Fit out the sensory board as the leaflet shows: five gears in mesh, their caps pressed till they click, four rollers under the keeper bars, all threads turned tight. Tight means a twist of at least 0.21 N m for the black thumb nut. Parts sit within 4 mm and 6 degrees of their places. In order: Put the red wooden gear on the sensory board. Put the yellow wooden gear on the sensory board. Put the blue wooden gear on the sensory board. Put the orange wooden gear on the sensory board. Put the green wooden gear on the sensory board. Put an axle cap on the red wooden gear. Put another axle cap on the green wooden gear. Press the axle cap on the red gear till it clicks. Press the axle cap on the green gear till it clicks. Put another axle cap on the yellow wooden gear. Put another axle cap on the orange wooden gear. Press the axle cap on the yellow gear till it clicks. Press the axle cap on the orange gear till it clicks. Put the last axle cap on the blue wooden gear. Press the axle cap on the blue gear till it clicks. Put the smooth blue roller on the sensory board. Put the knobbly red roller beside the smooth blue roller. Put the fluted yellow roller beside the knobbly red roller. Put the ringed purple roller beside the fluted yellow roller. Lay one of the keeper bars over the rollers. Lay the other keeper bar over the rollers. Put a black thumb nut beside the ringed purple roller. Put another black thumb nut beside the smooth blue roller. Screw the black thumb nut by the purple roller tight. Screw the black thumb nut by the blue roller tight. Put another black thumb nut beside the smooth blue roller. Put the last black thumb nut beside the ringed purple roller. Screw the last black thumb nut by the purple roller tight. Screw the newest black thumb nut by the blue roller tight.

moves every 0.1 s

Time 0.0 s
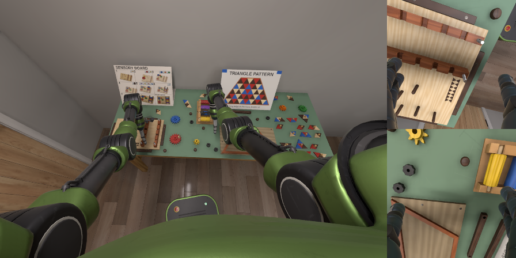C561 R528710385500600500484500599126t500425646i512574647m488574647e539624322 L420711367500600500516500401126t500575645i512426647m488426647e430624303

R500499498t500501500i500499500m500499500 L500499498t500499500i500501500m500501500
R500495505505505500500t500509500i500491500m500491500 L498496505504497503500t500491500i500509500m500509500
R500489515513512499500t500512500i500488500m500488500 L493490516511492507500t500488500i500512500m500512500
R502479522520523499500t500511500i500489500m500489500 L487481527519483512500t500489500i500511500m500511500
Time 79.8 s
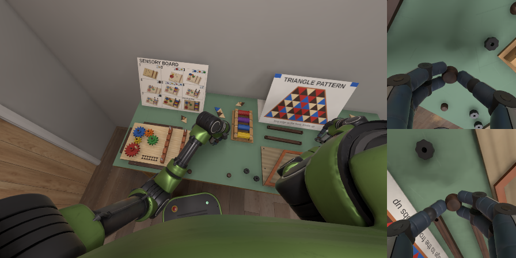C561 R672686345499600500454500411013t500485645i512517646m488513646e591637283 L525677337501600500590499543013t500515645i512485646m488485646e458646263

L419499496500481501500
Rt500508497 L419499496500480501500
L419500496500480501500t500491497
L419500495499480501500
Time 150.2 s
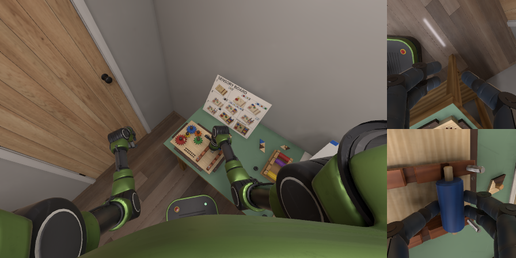C561 R538737354526591531559459570027t500478644i512522646m488522646e548651268 L401723354500600500487500599027t500522645i512478646m488478646e434649257

R500511499
R500509499
hold
hold
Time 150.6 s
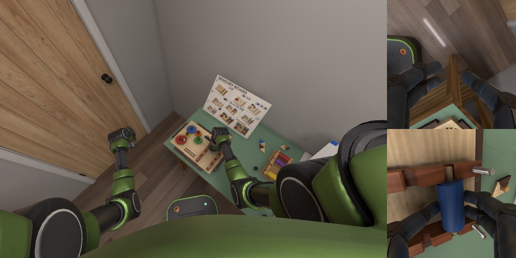C561 R538740354526591531559459570027t500478644i512522646m488522646e548650270 L401723354500600500487500599027t500522645i512478646m488478646e434649257

hold
hold
hold
R501501499
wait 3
Rt500508498i500492498m500492498
Rt500499500i500499500m500499500
R499494497t500498500i500501500m500501500
R497481493i500501500m500501500
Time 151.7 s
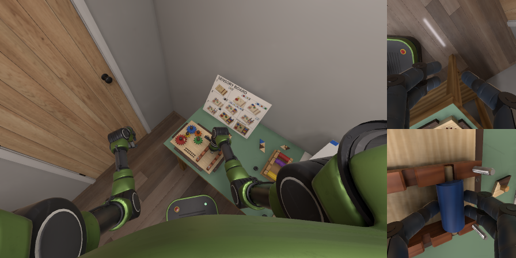C561 R538740354526591531559459570030t500476644i512523646m488523646e548650270 L401723354500600500487500599027t500522645i512478646m488478646e434649257

R505467491500506500500
R522458490499517501500
R544463490498531503500t500499501m500499500
R561474491497543504500t500502500i500497499m500497499
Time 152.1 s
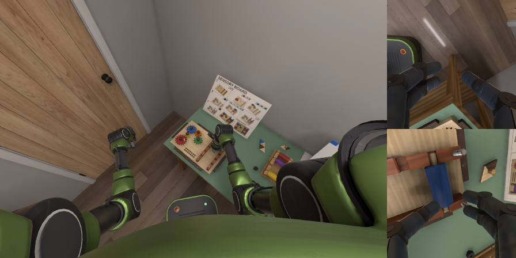C561 R544728351529592526569461560030t500476644i512523646m488523646e549651263 L401723354500600500487500599027t500522645i512478646m488478646e434649257

R570486491497552505500t500499501i500499500m500499500
R570493492498556505500i500501501m500501501
R567496493499557506500m500502501
R563498492500557506500
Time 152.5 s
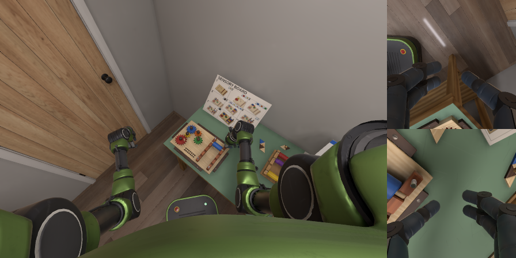C561 R567725348532595503594468509031t500475645i512523647m488523647e551651264 L401723354500600500487500599027t500522645i512478646m488478646e434649257

R561498492501558506500
R559498492502558505500
R558498493503557505500
R558499492504557504500
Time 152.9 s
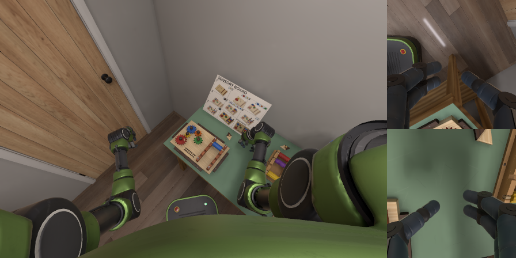C561 R587724345520597486581475446032t500475645i512524647m488523647e554651267 L401723354500600500487500599027t500522645i512478646m488478646e434649257

R558500491505557504500
R559500491506557502500
R560500491506557501500
R562501490506557500500
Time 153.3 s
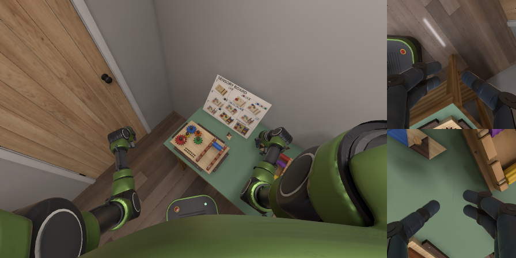C561 R606725342504598483530482406032t500475645i512524647m488523647e558650268 L401723354500600500487500599027t500522645i512478646m488478646e434649257

R565501490506557499500
R569502489506557498500
R572503489506554497500
R574505489505549497500
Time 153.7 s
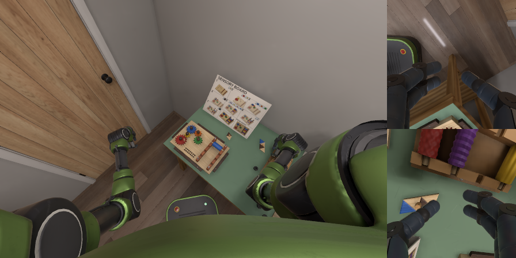C561 R629726339495599490465489407032t500475645i512524647m488523647e564649271 L401723354500600500487500599027t500522645i512478646m488478646e434649257

R567509490504537497500
R554514492502523497500
R536515494
R518510497500503498500
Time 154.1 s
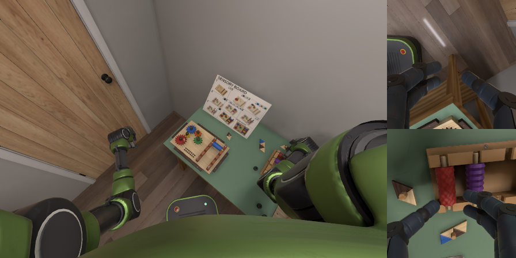C561 R649730337494600495435492424032t500475645i512524647m488523647e575646276 L401723354500600500487500599027t500522645i512478646m488478646e433649257

hold
hold
R499498499
hold
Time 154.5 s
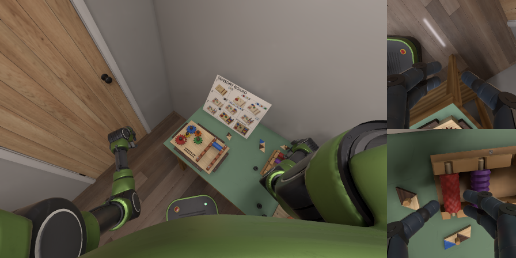C561 R651731336495600495435493425032t500475645i512524647m488523647e576645277 L401723354500600500487500599027t500522645i512478646m488478646e433649257

hold
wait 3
R499498500
hold
hold
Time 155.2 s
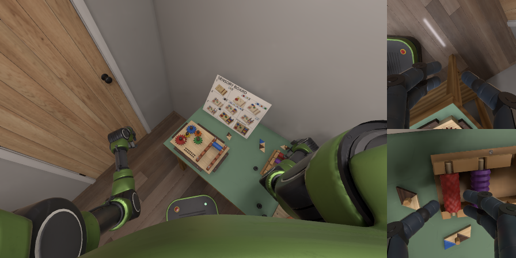C561 R650731337495600495435493425032t500475645i512524647m488523647e576645277 L401723354500600500487500599027t500522645i512478646m488478646e433649257

hold
R498511498
R497521497
R497528497
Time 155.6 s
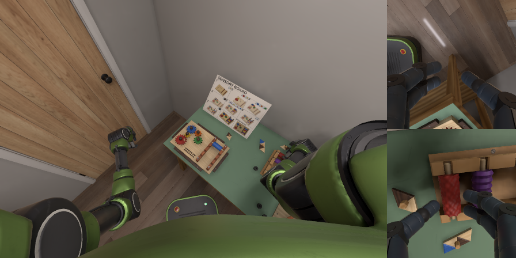C561 R650735336495600495435493425032t500475645i512524647m488523647e577645278 L401723354500600500487500599027t500522645i512478646m488478646e433649257

R498525498
R499520498
R500513499
R500507499
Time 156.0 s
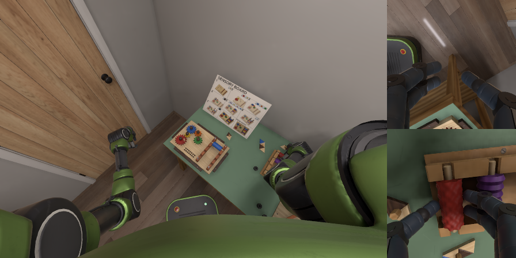C561 R650742336495600495435493425032t500475645i512524647m488524647e580643280 L401723354500600500487500599027t500522645i512478646m488478646e433649257

R499503499
hold
Rt500503500i500497500m500497500
Rt500507498i500494498m500494498
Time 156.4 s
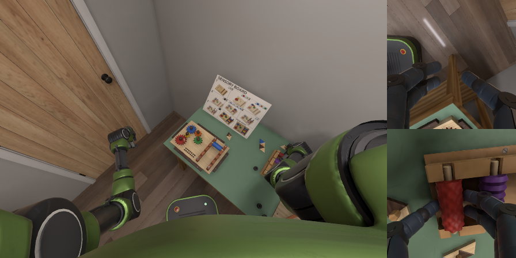C561 R650742336495600495435493425031t500475645i512523647m488523647e581643281 L401723354500600500487500599027t500522645i512478646m488478646e433649257

Rt500515495i500488496m500488496
R499500499500500500500t500520492i500484494m500484494
R499498499t500518493i500486495m500486495
R499494499t500517494i500486496m500486496
